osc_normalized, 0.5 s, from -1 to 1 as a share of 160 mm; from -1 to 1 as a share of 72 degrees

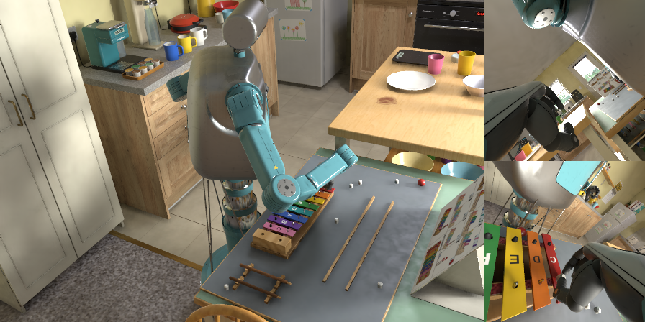R 319 -202 58, -4 5 -100, -18 98 6, 2, tips 18 34 106, 19 58 108, 6 43 69. L 158 321 182, 59 -49 -64, -49 41 -77, 19, tips 16 -23 106, 17 -71 108, 7 -44 74. Base. Camera 46 -1584 1098, -1 84 -54, 99 -5 -9

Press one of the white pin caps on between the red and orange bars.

[0.001, 0.001, -0.020, 0.000, 0.000, 0.000, 1.00, 0.000, 0.017, -0.005, 0.005, -0.015, -0.007, 0.000, 0.003, -0.007, 0.000, 0.000, 0.000, 0.000, 0.000, 0.000, 0.59, 0.000, 0.000, 0.000, 0.000, 0.000, 0.000, 0.000, 0.000, 0.000, 0.000, 0.000, 0.000]
